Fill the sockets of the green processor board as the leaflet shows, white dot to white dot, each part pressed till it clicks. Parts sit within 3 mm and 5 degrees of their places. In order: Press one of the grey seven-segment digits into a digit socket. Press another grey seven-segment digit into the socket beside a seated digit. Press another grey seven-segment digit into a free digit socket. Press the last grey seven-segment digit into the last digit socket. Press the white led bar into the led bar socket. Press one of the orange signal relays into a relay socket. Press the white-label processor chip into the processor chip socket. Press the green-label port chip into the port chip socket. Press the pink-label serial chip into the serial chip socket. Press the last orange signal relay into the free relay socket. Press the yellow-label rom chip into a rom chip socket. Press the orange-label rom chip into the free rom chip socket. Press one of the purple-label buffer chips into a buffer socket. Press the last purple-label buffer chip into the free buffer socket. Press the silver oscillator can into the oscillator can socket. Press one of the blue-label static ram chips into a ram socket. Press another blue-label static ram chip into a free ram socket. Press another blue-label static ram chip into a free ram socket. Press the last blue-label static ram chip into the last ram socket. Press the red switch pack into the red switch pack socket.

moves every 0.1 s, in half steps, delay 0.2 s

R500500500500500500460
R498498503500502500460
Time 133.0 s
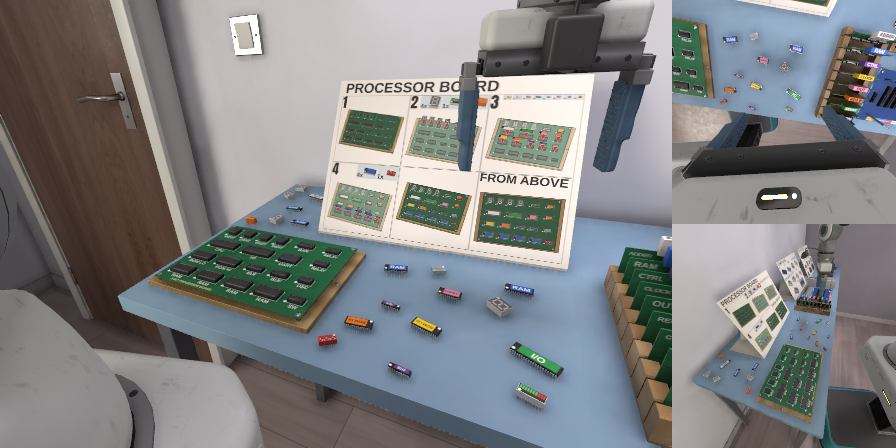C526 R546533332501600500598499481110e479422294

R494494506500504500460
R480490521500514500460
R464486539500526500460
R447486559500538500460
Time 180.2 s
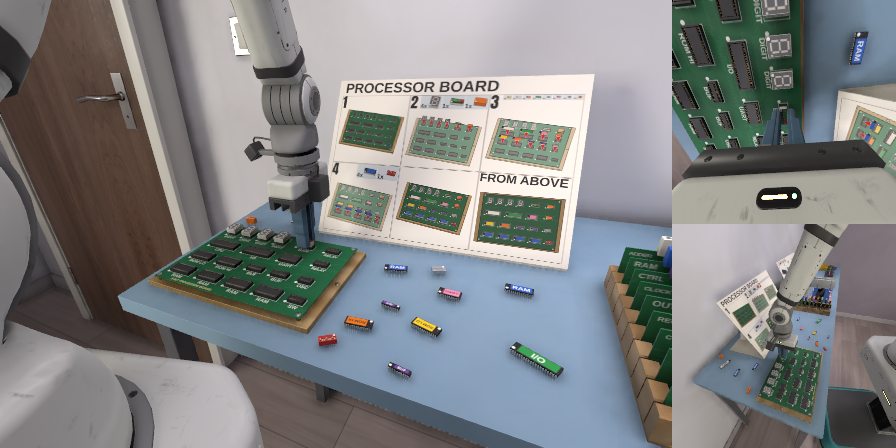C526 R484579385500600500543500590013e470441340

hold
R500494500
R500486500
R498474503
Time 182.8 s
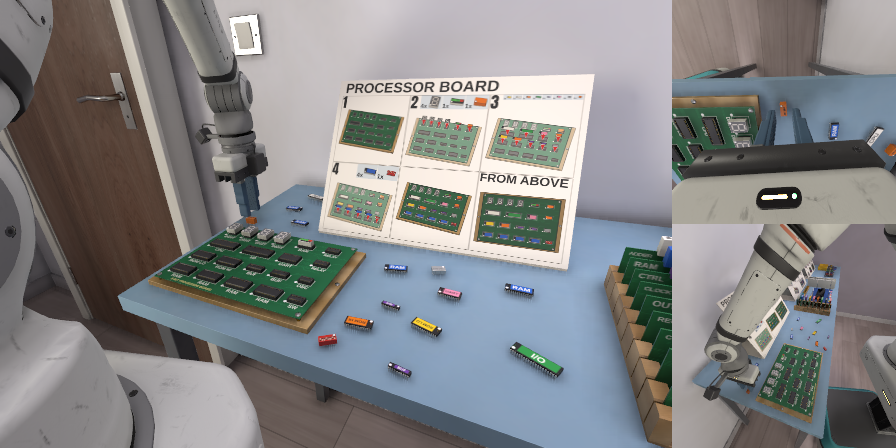C526 R453579420501600500538500593023e451454356

R498518499
R500512500
hold
R500500500500500500477
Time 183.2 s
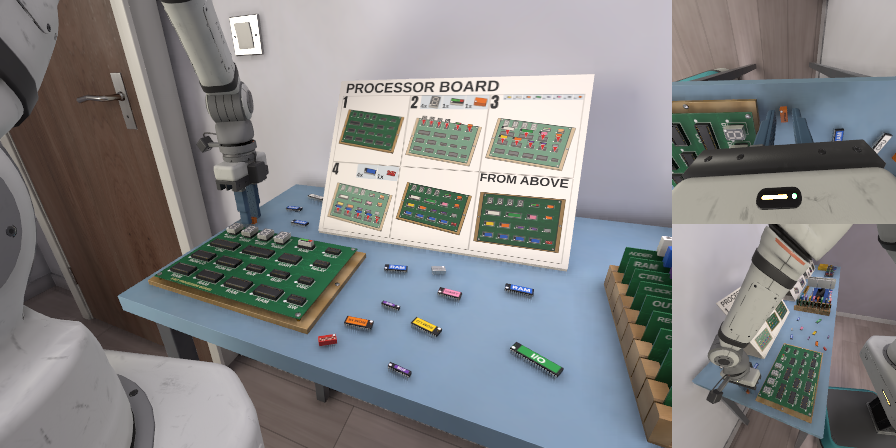C526 R452583420501600500538500593023e451456358

hold
hold
hold
hold
hold
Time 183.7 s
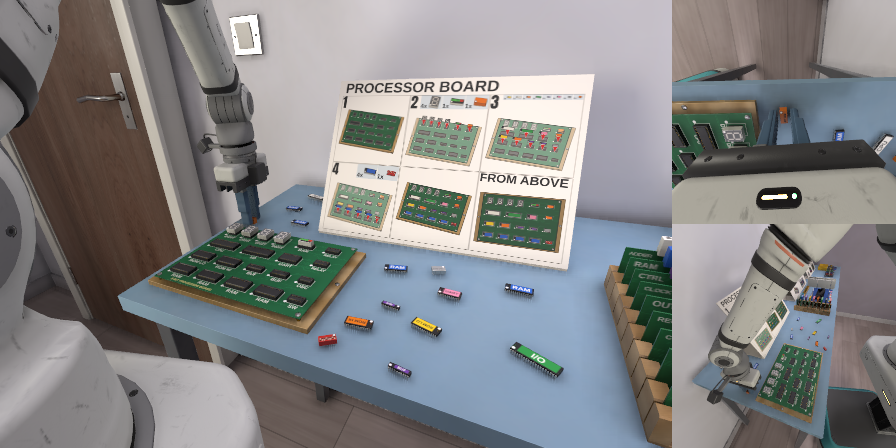C526 R452583420501600500538500593010e451456358

hold
R500494500
R504484498
R515464488
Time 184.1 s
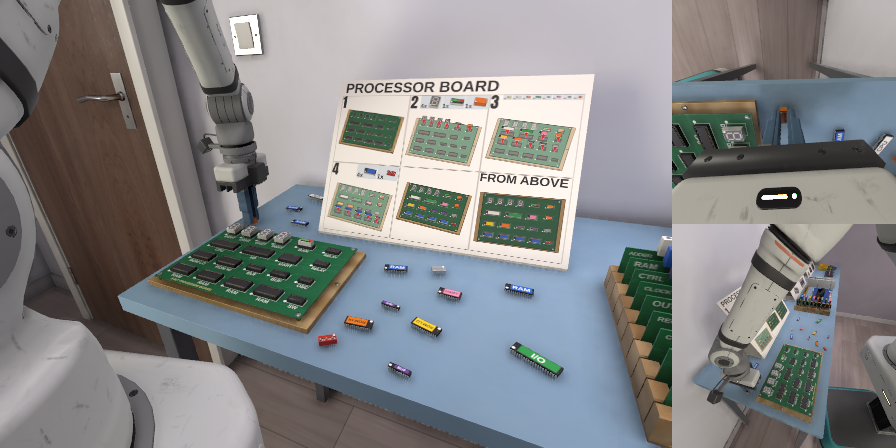C526 R452583420501600500538500593009e451456358

R528448473
R551448452500502500500
R572460434500504500500
R584476421500504500500
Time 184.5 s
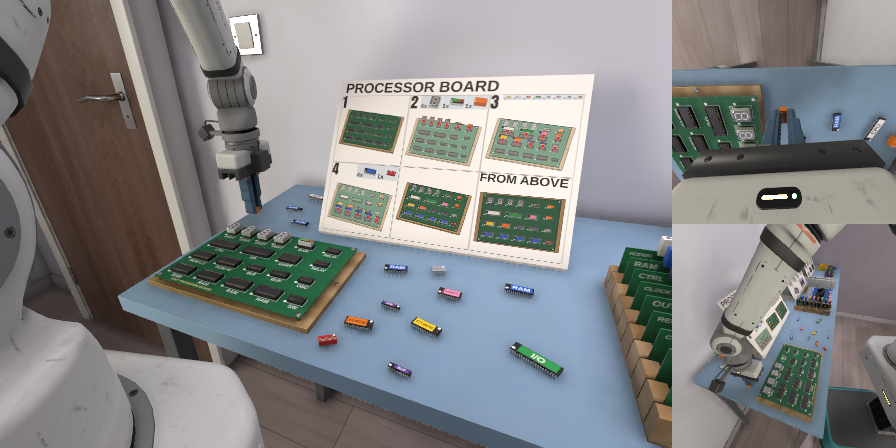C526 R457575416501600500538499593009e453451353

R588490415500504500500
R591498413498504499500
R590502415498504499500
R585504419
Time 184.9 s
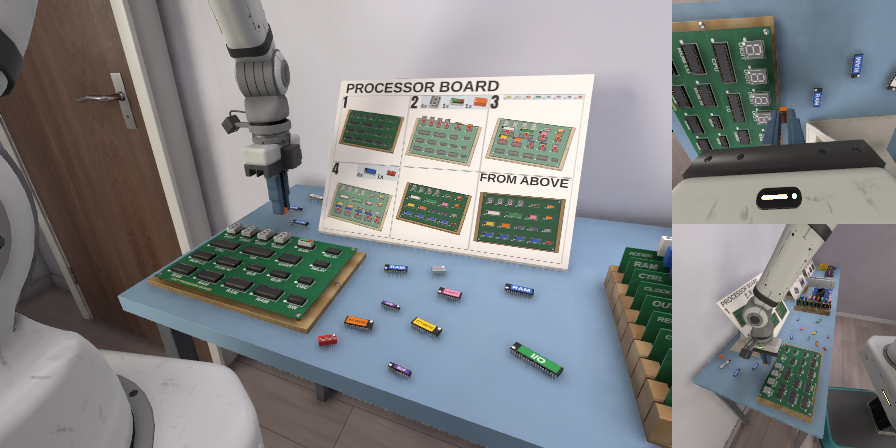C526 R477571397501600501541499591009e464440340

R580510425498502499500
R562518442498502499500
R542526462
R520522482500502500500
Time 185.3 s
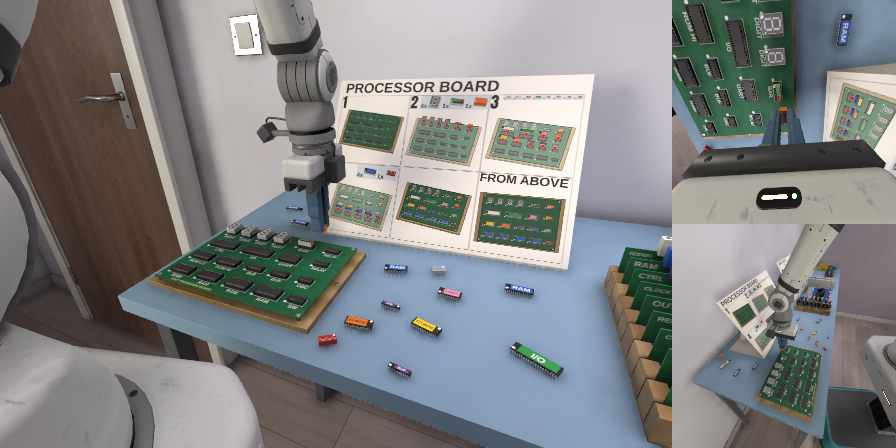C526 R494573381500600500543500591009e474437334

R507514493
hold
hold
hold
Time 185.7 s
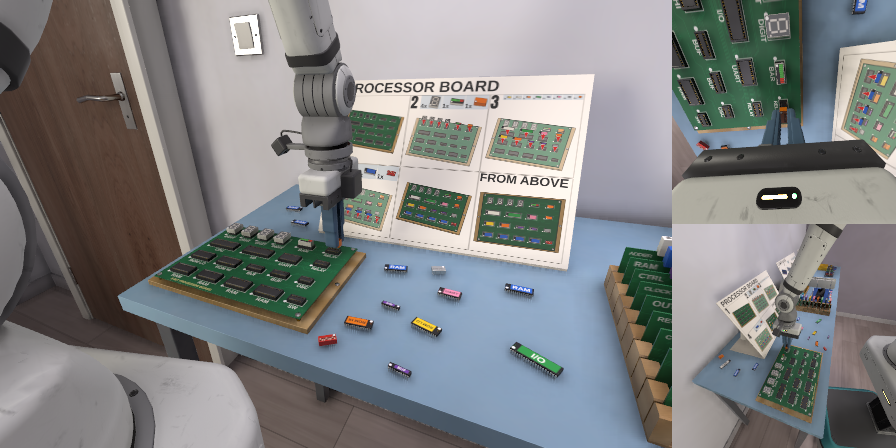C526 R497576379500600500543500590009e476439335

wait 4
R499502502
R496504502
R496504502
R496506500
R497506501
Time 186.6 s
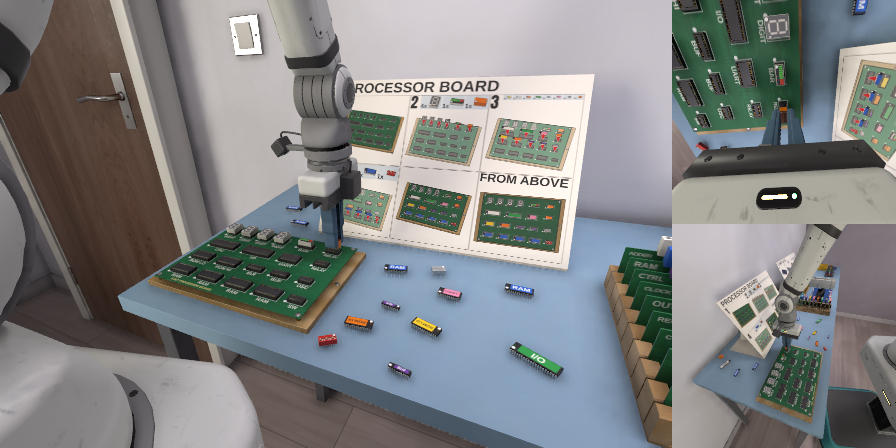C526 R496577379500600500543500590009e476439335

R497506501
R500504500
R501504498
hold
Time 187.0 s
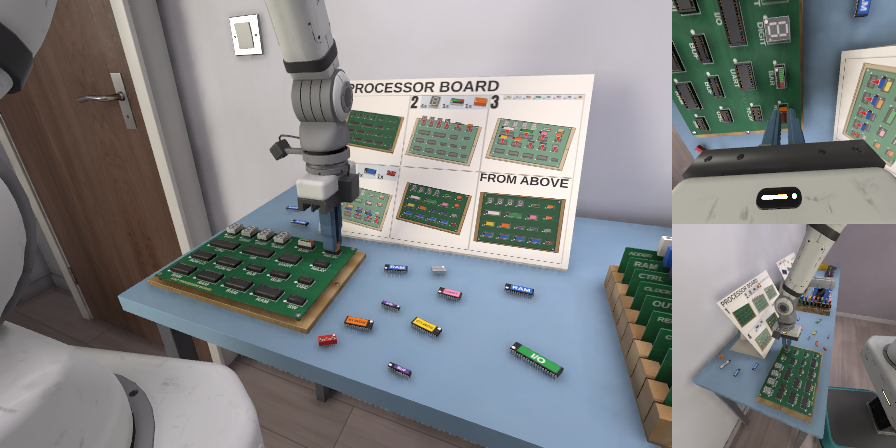C526 R496578379501600500543500590009e476440336

hold
R500512500
R500520500
R500528500
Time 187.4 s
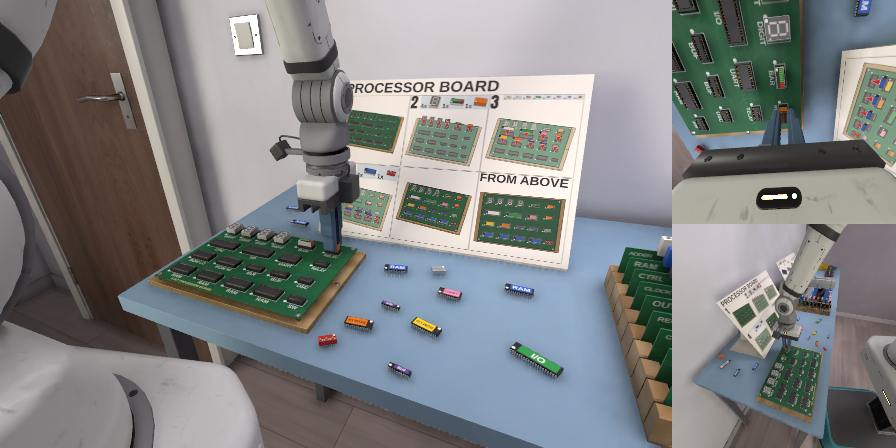C526 R496578379500600500543499590009e476440336

R500534500
R500536500
hold
hold
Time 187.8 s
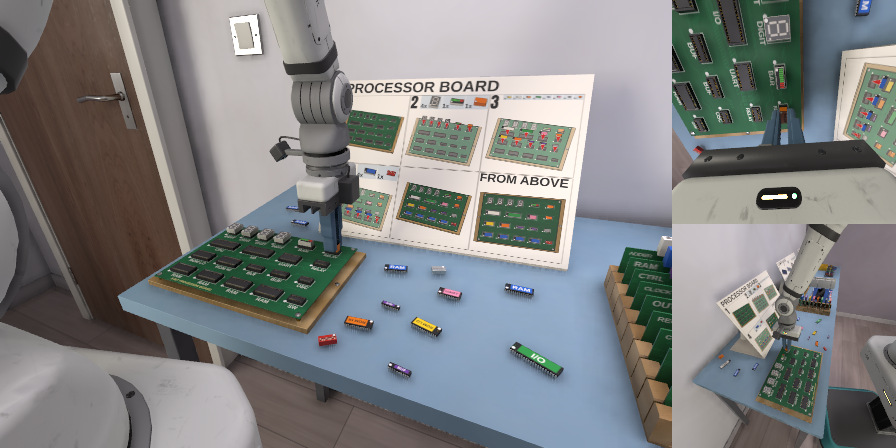C526 R496578379501600501543499590009e476440337

R500518500
R500504500498500499511
R500500500
hold
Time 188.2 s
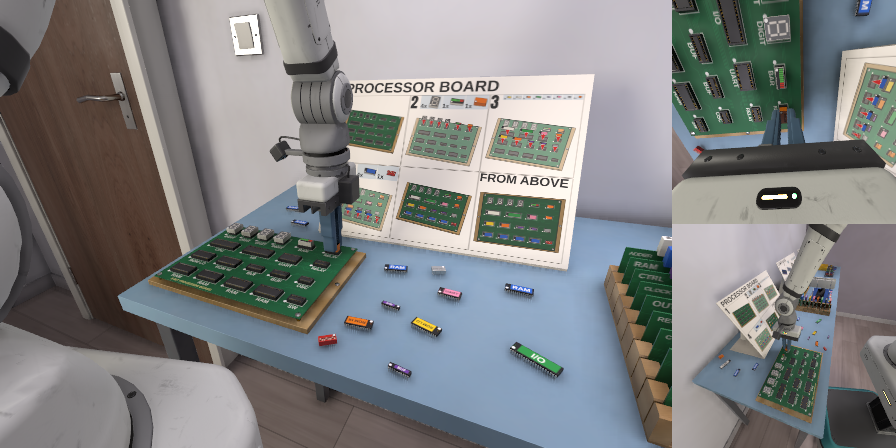C526 R496578379501600500543499590009e476440337

hold
hold
R500492500
R497484501500504500500
R487474506500516500500
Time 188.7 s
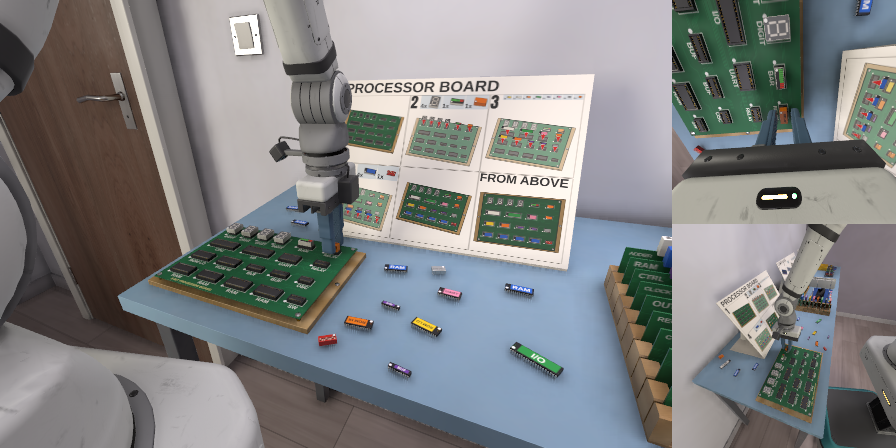C526 R496578379501600500543500590020e476440336

R475470513500532500509
R462478523500552500500
R451490531502570501500
R444500538502580501500
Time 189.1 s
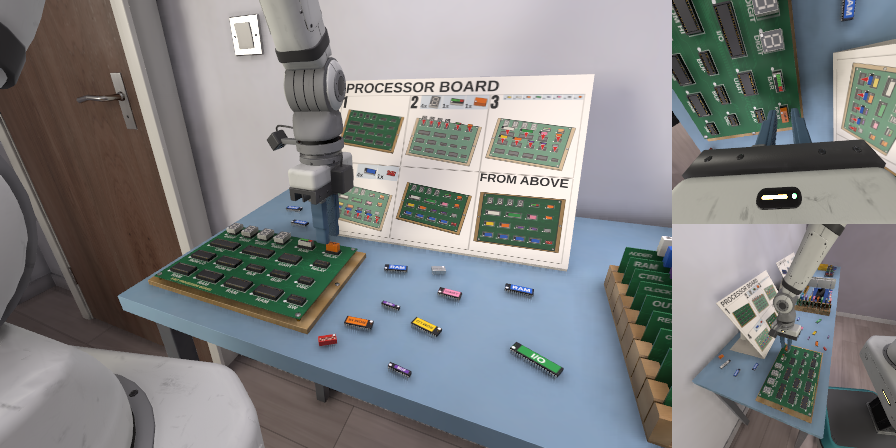C526 R493574381501600500554499584020e473437334

R445500543500584500500
R451500549500584500500
R458500556500586500500
R467500562500586500500
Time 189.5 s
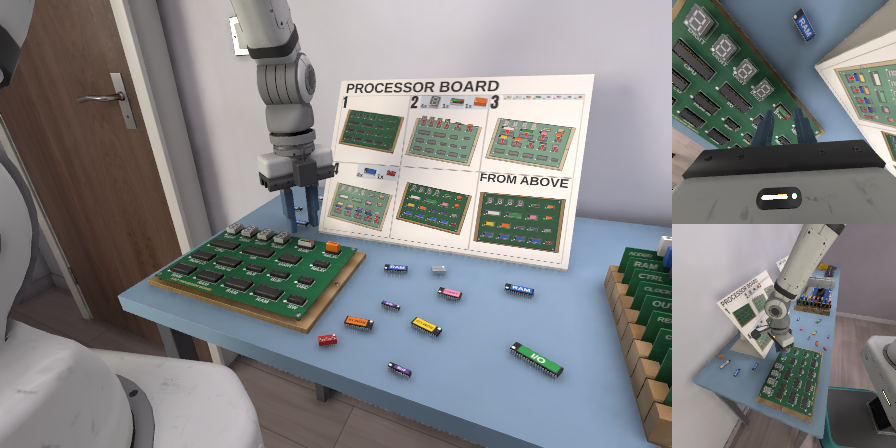C526 R481572390501600500594499535029e465439339

R475500567502586501500
R485500570502586501500
R494500571502586501500
R501500571500584500500
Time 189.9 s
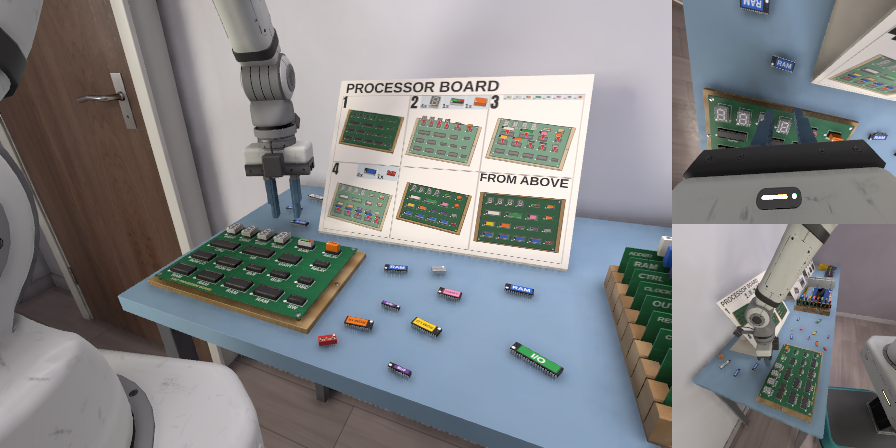C526 R474572404501600500596499472029e462444346

R505500571500584500500
R510500572501586498500
R515500571503586499500
R519500568503586499500
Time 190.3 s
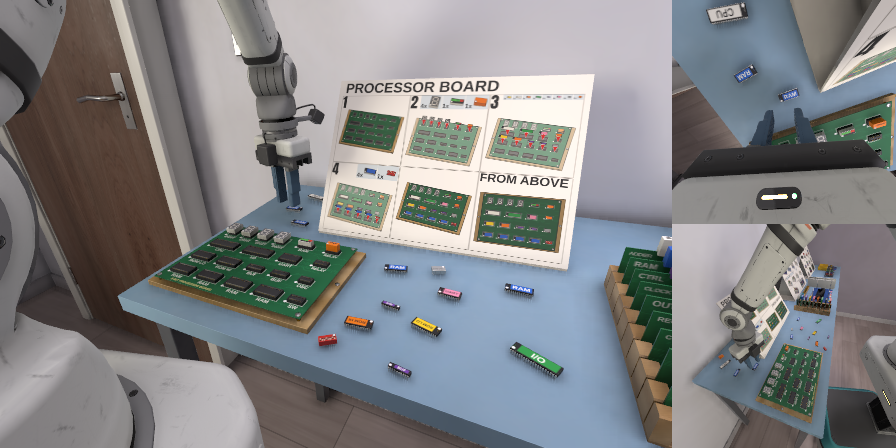C526 R474572419501600499561499421029e463452353

R522500568500586500500
R523500569500584500500
R524500567503584499500
R527504563503582499500
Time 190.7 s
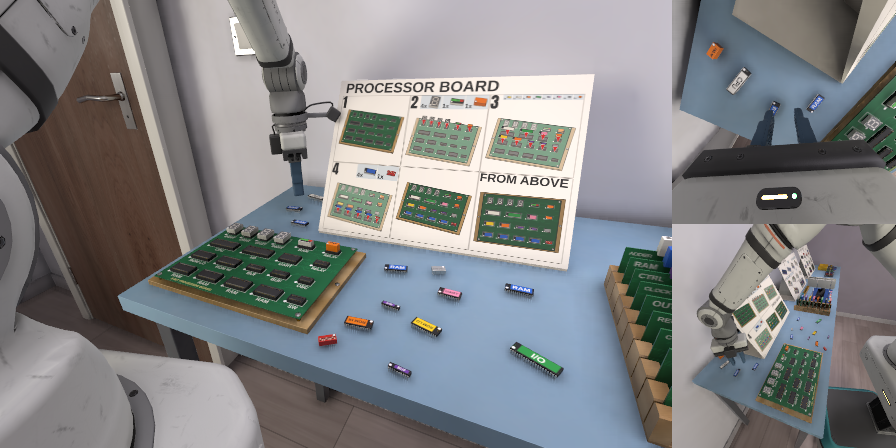C526 R479572434500600499501499400029e465462361

R525510558501574498500
R522520544500558500500
R515526528502540501500
R508520514503520499500
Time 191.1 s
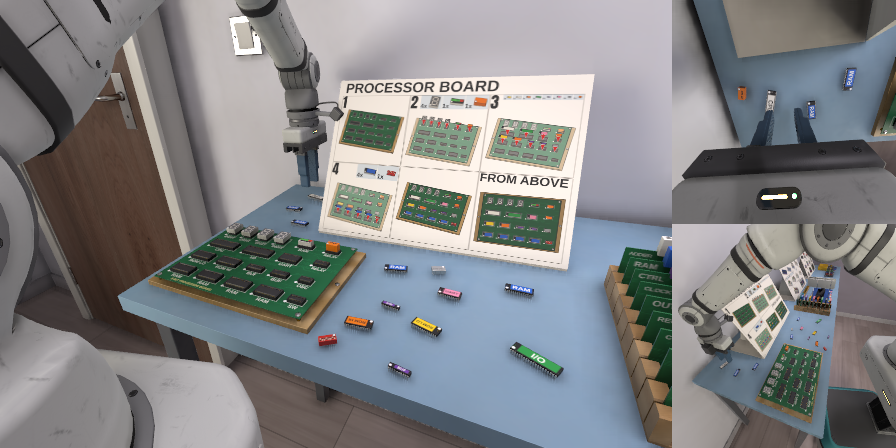C526 R484574447501600500447500415029e468475367

R501512506501506498500
hold
R500502500500500500500
hold
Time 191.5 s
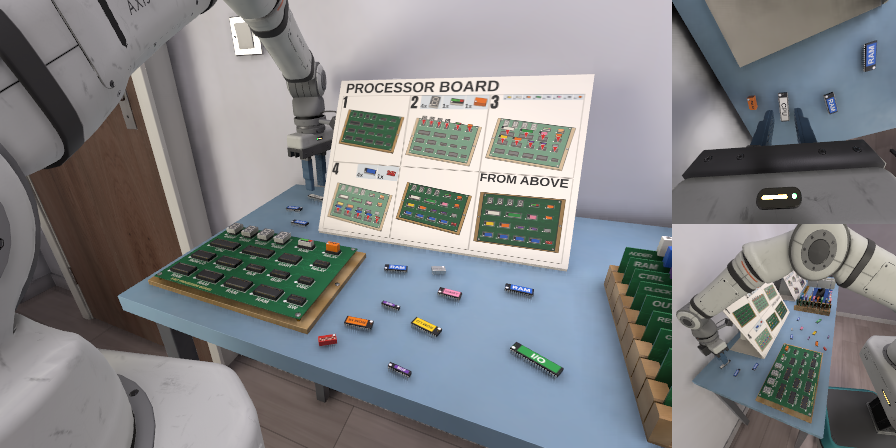C526 R486577450501600500436501423029e468478369

hold
hold
R498508499
R498516499
R500522500
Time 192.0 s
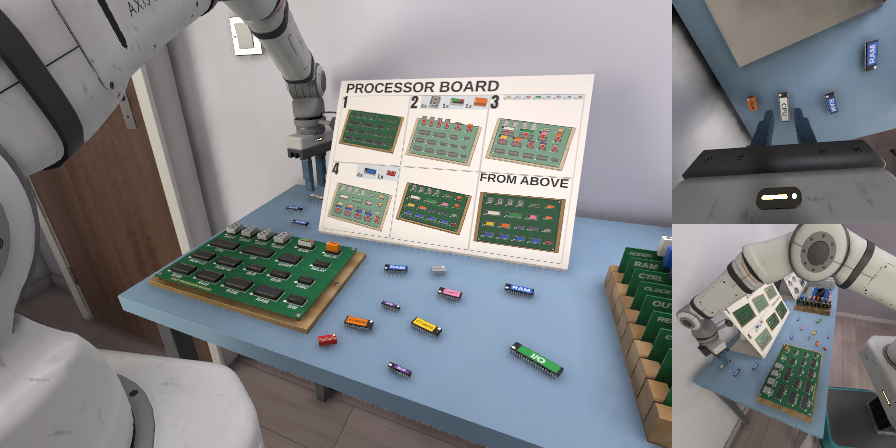C526 R486578450501600500436501423029e468479369

R500522500
R500518500
R500512500
R500506500
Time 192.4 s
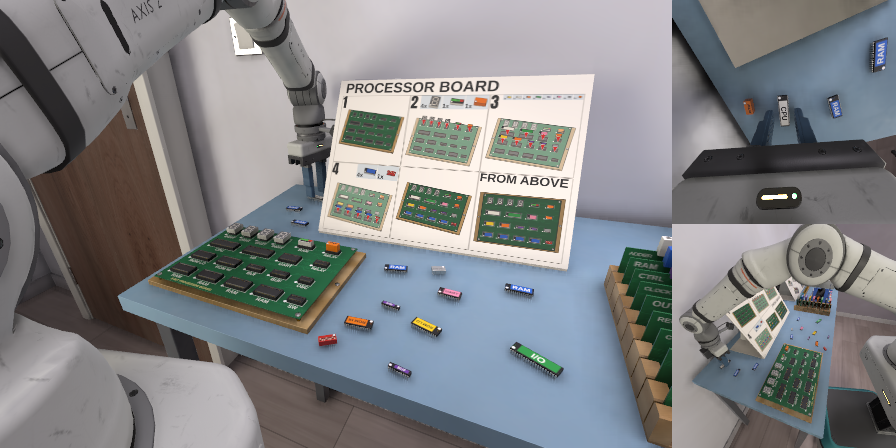C526 R485583450501600500436500423029e468481370

R500502500500502500483
hold
R500500500500500500500
hold
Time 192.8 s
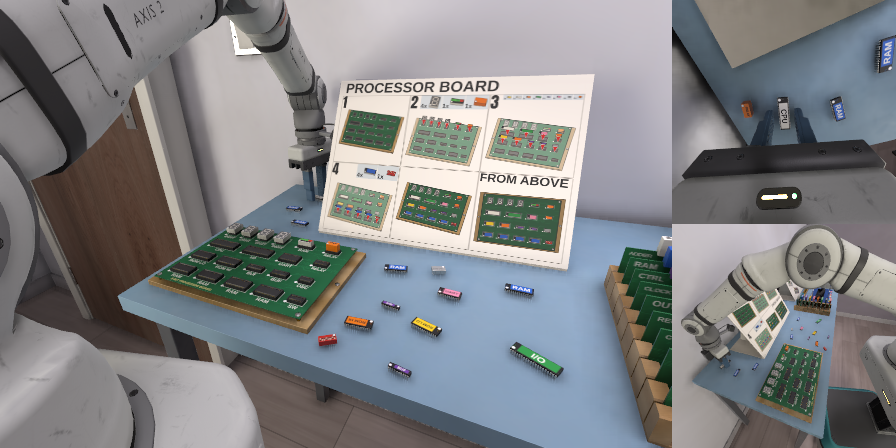C526 R485584450501600500435500424023e468482370

R500498500
R498492499
R499482497500496500500
R495464490500486500500
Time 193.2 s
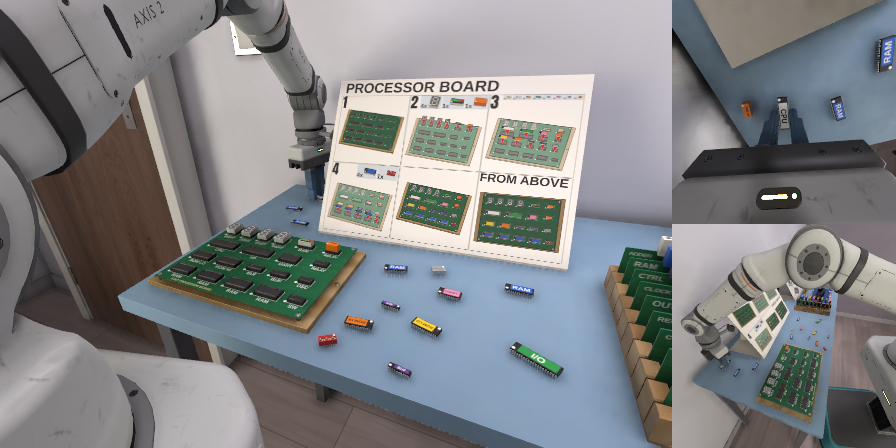C526 R485584451501600500435500424015e468482370

R490448482500472500490
R480446471500452500500
R474460458500434500500
R469478451499422502500
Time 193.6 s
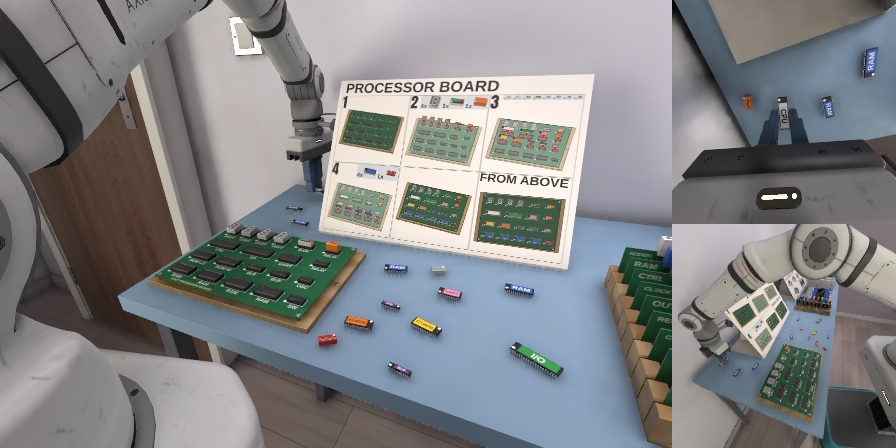C526 R484577449501600500444501417015e467476368

R467490447499416502500
R467498447498414499500
R467500447498414499500
R468500445499414502500
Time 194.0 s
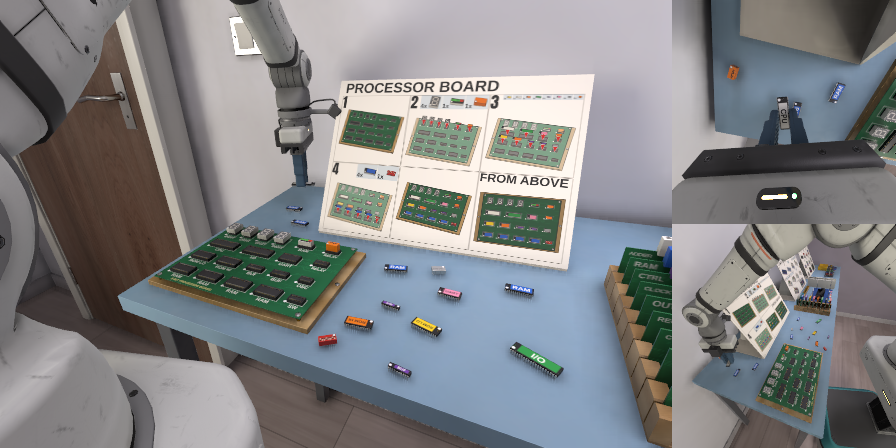C526 R477571437501600501504501400014e463461360

R468500445499414502500
R467498447500414500500
R467498447498414499500
R470498446498414499500
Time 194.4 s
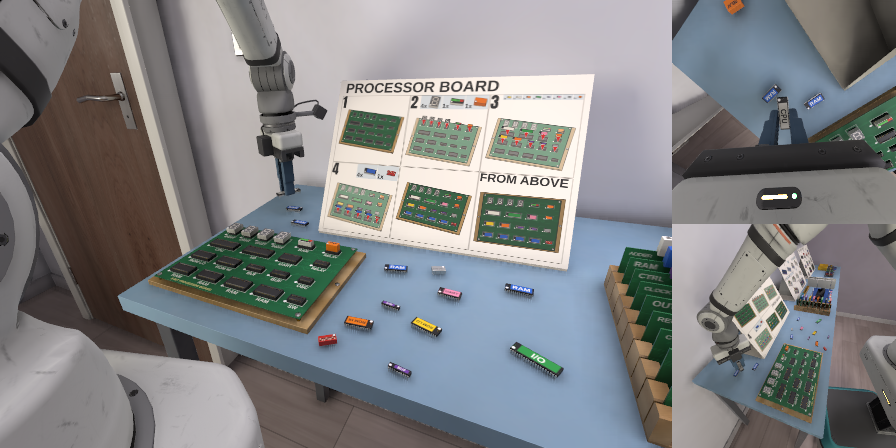C526 R470571426501600501563500423014e460452354

R469500448499414502500
R467500447499414502500
R467500447500416500500
R467498447500414500500
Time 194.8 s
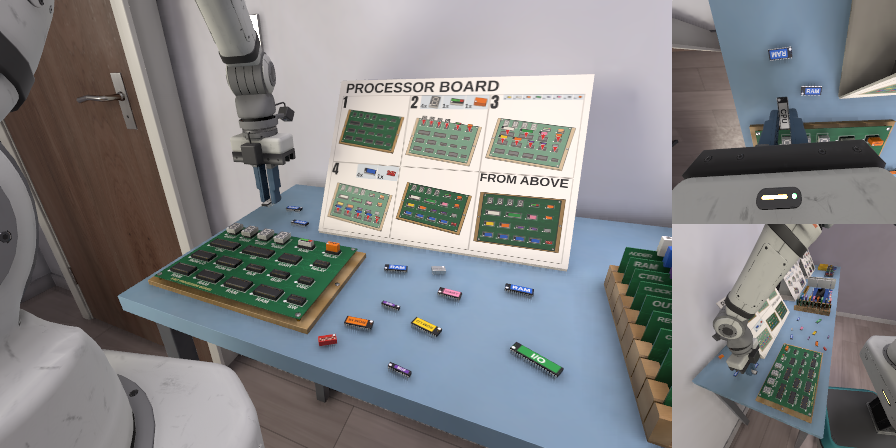C526 R464571416501600501595500468014e457448350

R467498447498414499500
R469500448498414499500
R469500448499414502500
R469502451499418502500
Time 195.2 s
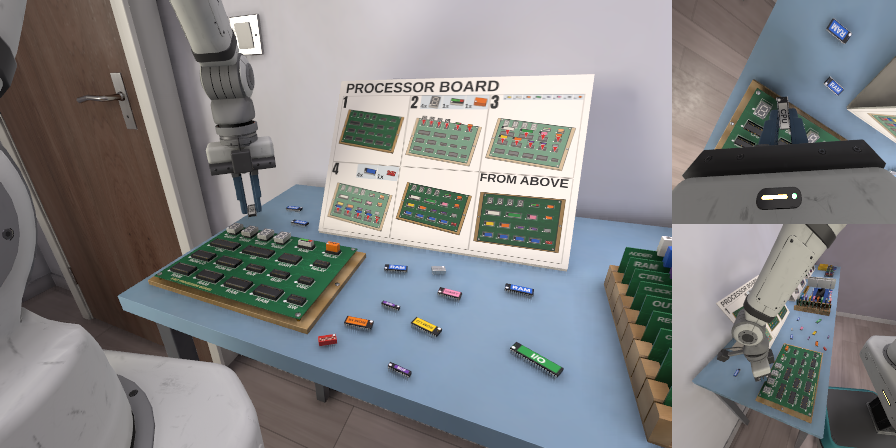C526 R456571403501600501592499539014e452441343

R472508454500424500500
R477520465498442499500
R485526474498460499500
R492522486500478500500
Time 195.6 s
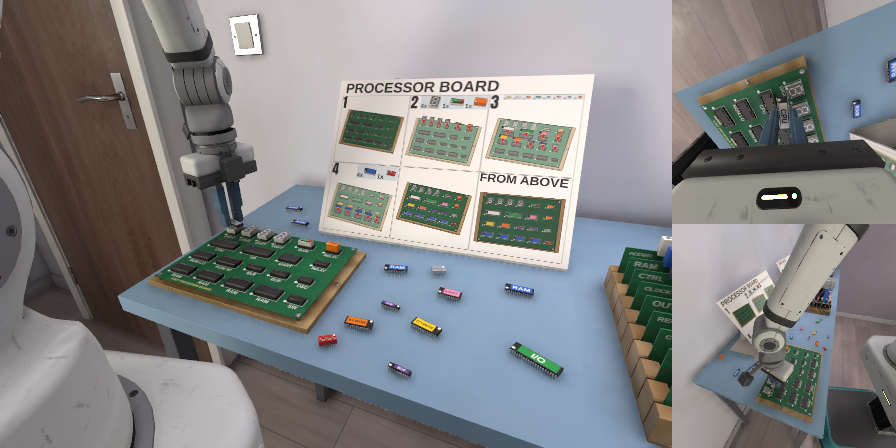C526 R450573392501600501555499583014e449438340

R498512496
R500504500
R500502500500500500500
hold
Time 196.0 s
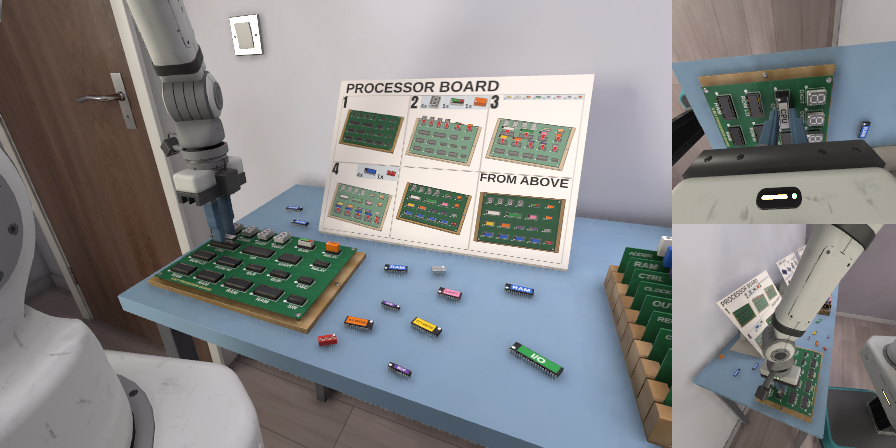C526 R448577390501600501543499590014e448439341

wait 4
R500502500
R497504501
R497506501
R497506501
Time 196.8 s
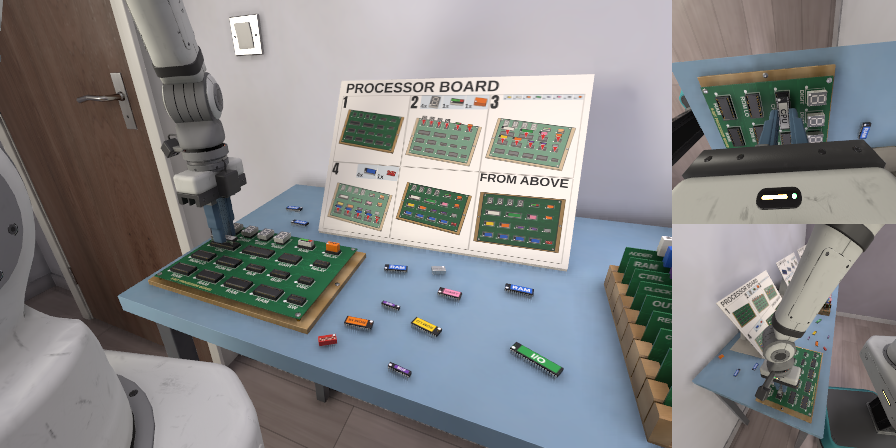C526 R448577390501600500543499590014e448440342

R497506501
R497506501
R500506500
hold
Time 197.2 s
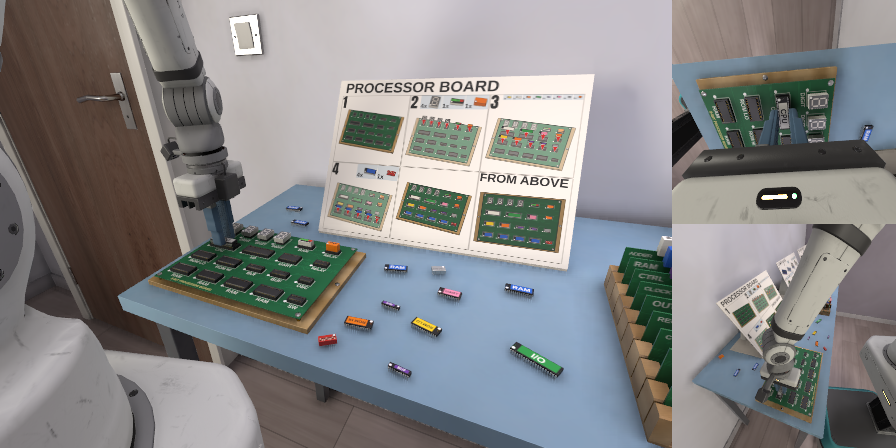C526 R447579390501600500543499590014e448440343

R500504500
hold
hold
R500512500
R500520500
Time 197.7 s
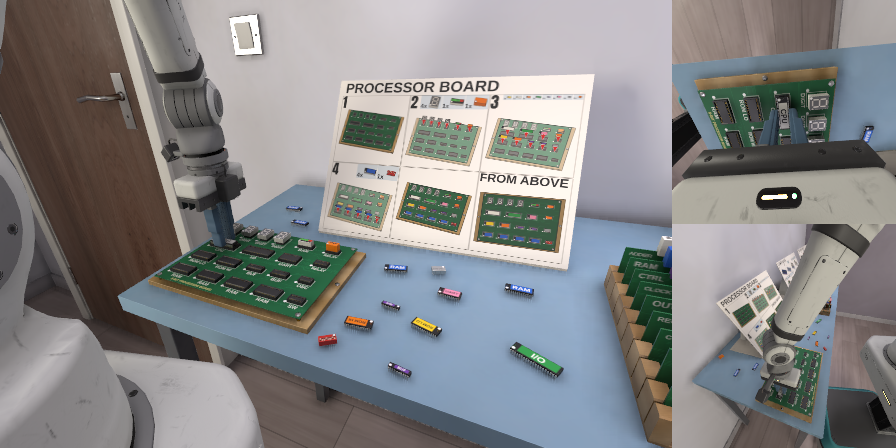C526 R447579390501600501543499590014e448441343

R500528500
R500532500
R500534500
hold
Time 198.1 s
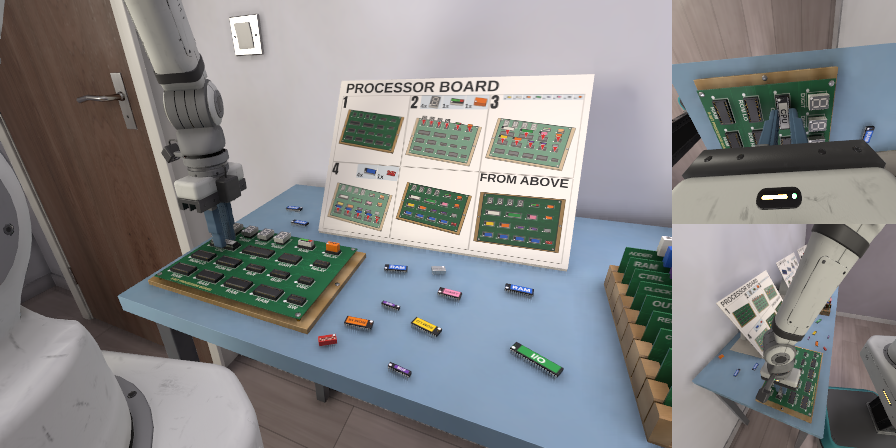C526 R448579390501600501543499590015e448441344

hold
R500516500
R500502500497500501511
R500500500
hold
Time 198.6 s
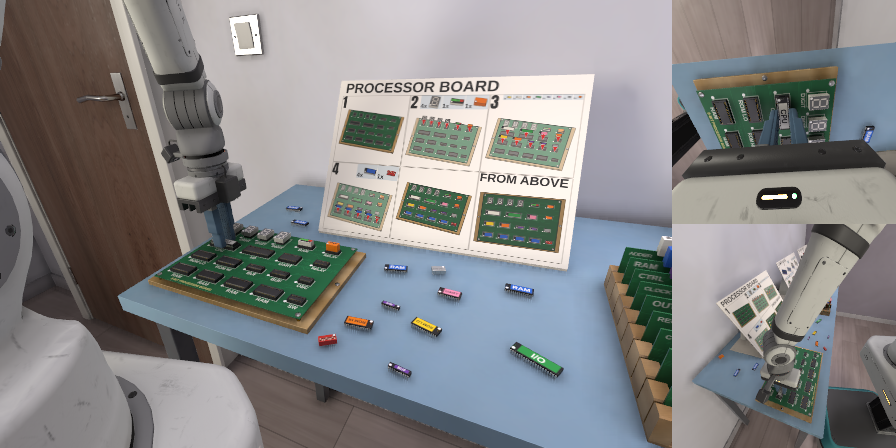C526 R448579390501600501543499590014e448441343

hold
R500498500
R501494498
R505488496
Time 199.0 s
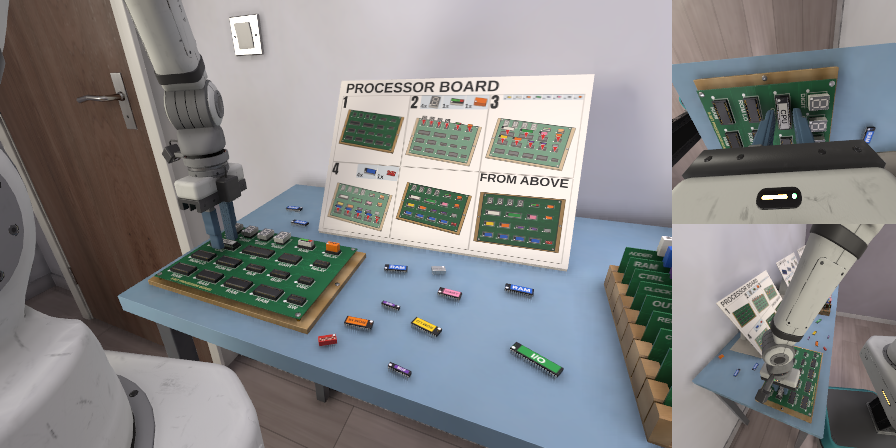C526 R448579390501600500543500590026e448441343

R517482487500502500500
R535478477500504500504
R560482460500508500500
R582492447500510500500
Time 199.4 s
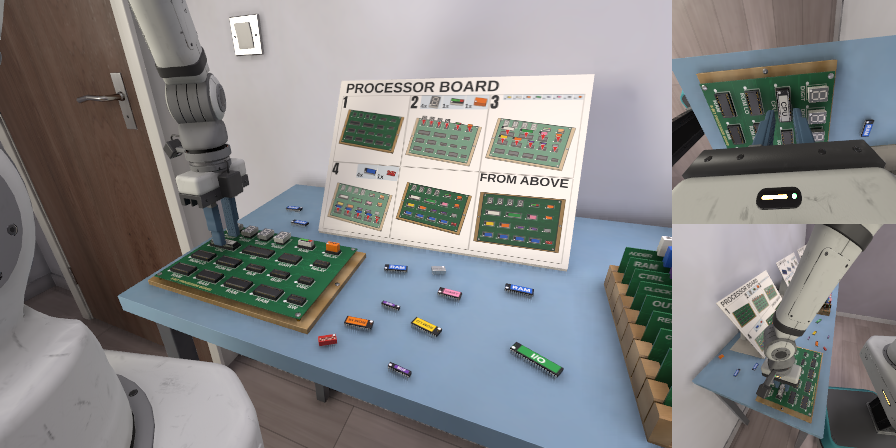C526 R450577388501600500544500590026e449439341

R594498439500512500500
R599500434500512500500
R601500431500512500500
R600500433501512498500
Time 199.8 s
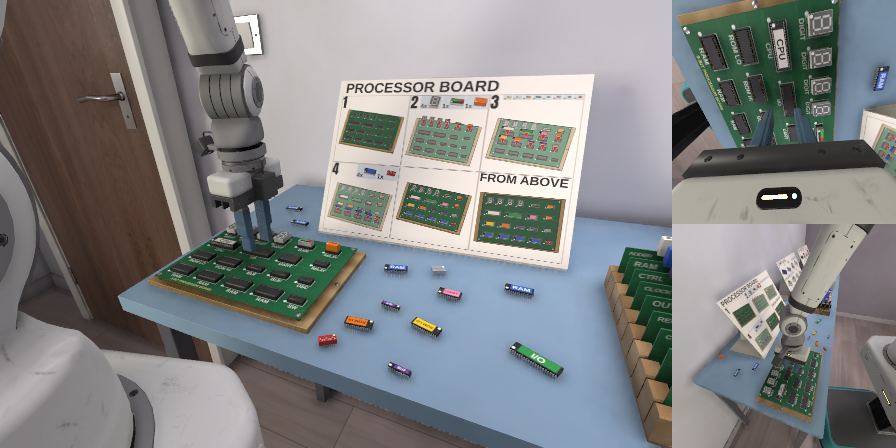C526 R468575377500600500551500586030e458435335

R600500433499514497500
R602500434498514499500
R603500432498512499500
R603500432498512499500
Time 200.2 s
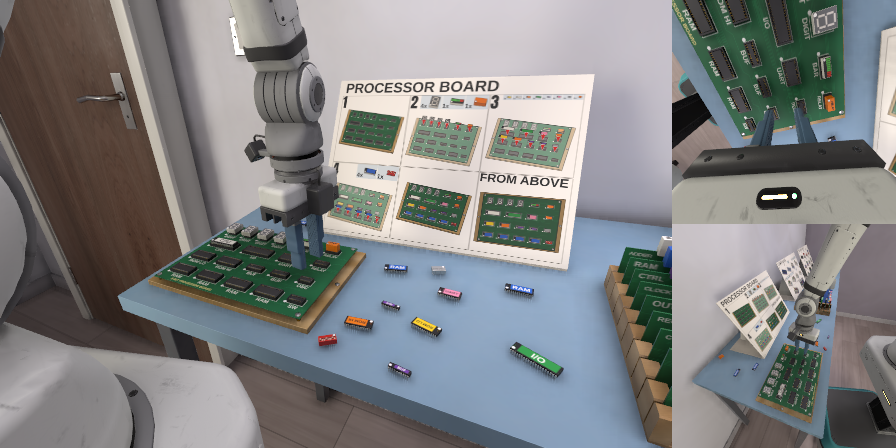C526 R490575362500600500559499581030e471432328

R602500434498512499500
R602500434500512500500
R602500434500512500500
R603500432499514497500
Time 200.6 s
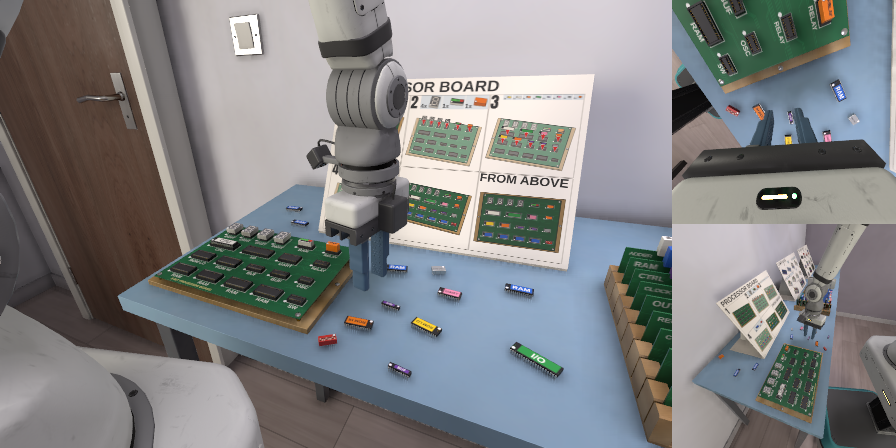C526 R511575348500600500566500575030e484432319

R604500435499514497500
R602502434498512499500
R597504438498512499500
R589506444498510499500
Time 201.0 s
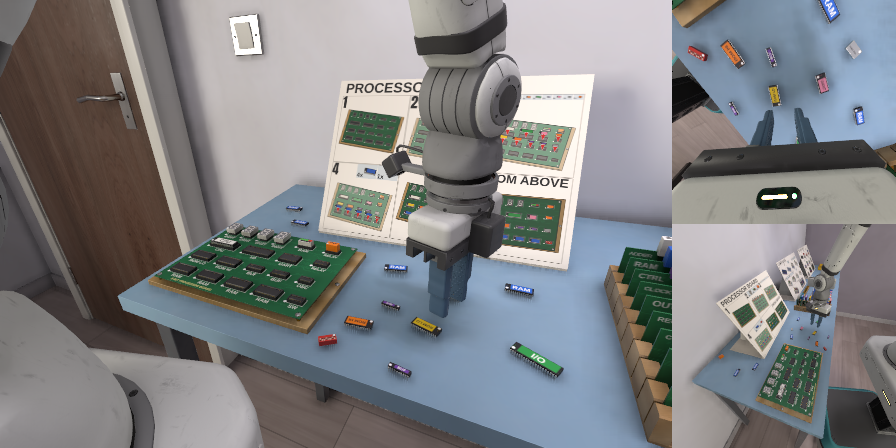C526 R536575331500600500574500567030e499435308

R568512458498508499500
R546514472
R523512486500502500500
R508506495
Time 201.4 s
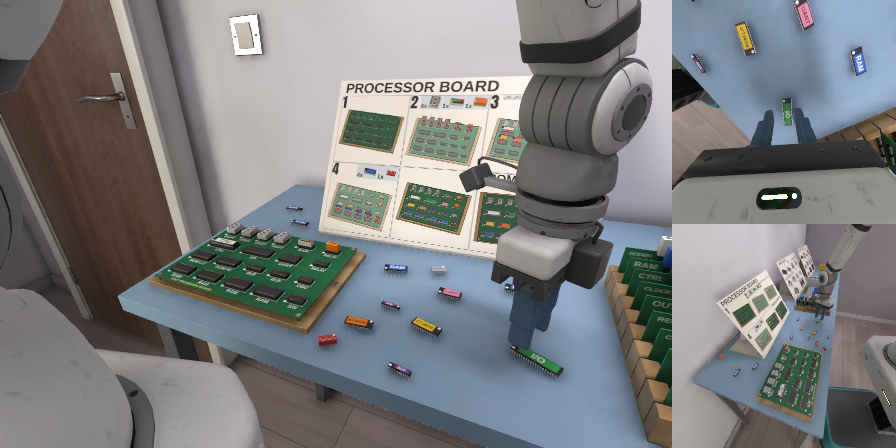C526 R551577322500600500578500563030e508439303

R503502499
hold
hold
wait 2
R500508500
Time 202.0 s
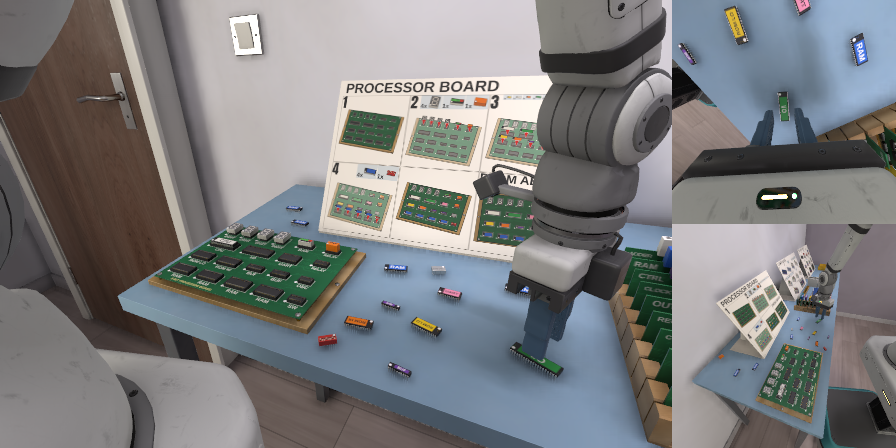C526 R552578321500600500578500563030e509439303

R499518502
R499524502
R499522502
R500518500
R500512500
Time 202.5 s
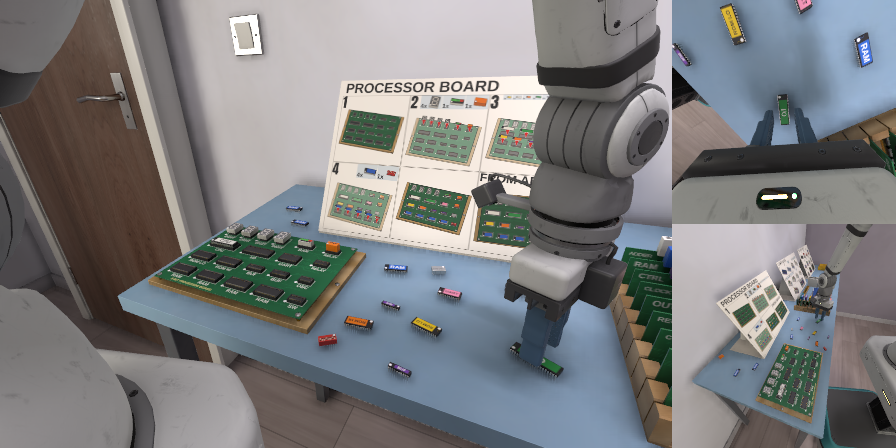C526 R552582321500600500578500563030e512442305

R500508500
R500502500500500500483
hold
hold
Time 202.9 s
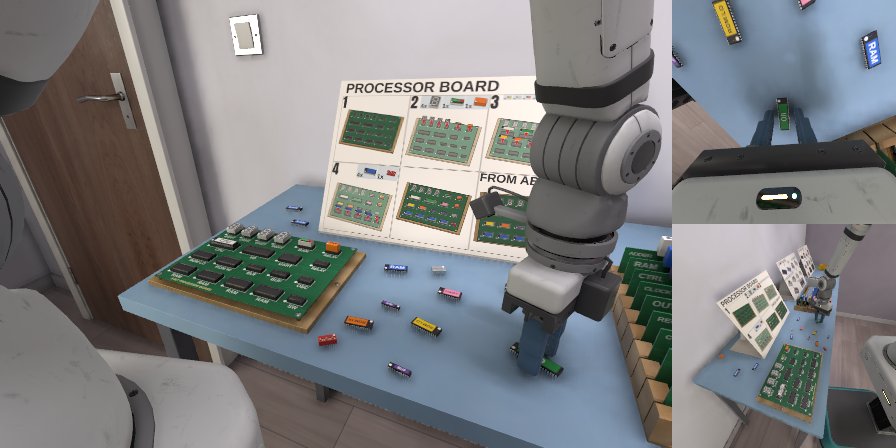C526 R552584321500600500578500563030e513443305

hold
hold
hold
hold
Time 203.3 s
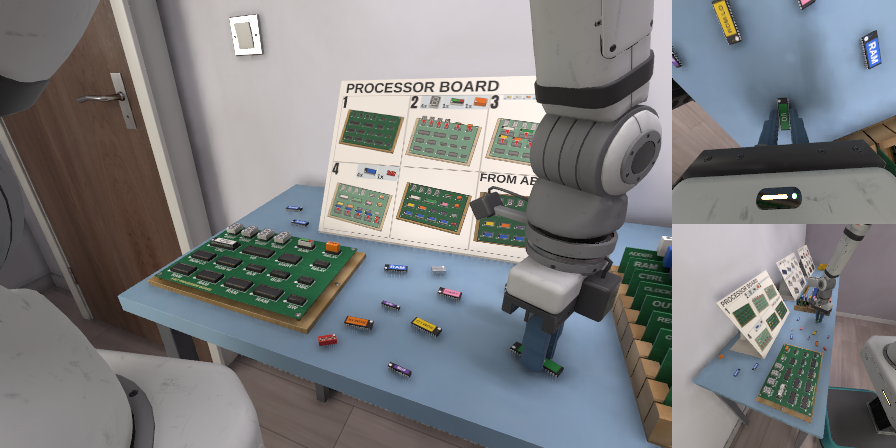C526 R552584321500600500578500563015e513443305

R498492499
R494482501
R481466512501498498500
R464454527500494500493
R437458545500490500493
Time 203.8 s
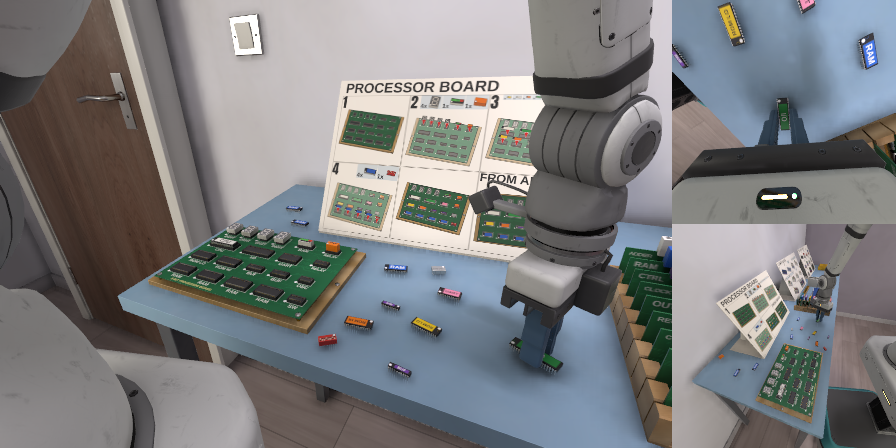C526 R550580322500600500578500563015e509440305

R414474560500488500493
R400488567500486500500
R395496571500484500500
R395500574500484500500
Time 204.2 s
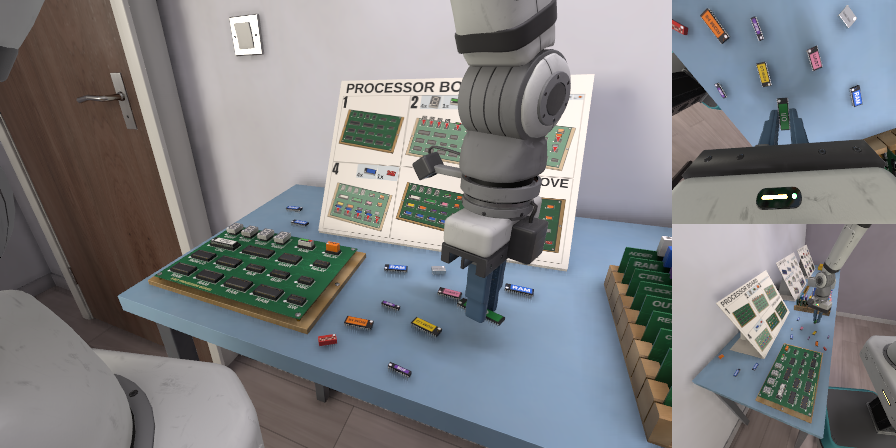C526 R536574332501600500573500568015e500435308

R394500573501484503500
R394500573501484503500
R394500573502484501500
R393500575502484501500
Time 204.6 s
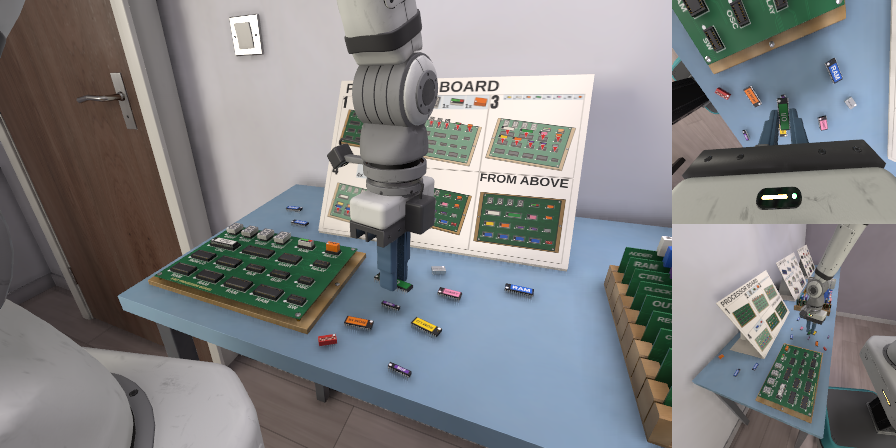C526 R510574350501600499563500578015e484432319

R393500575502484501500
R394500573502484501500
R395500574499484502500
R398502573499486502500
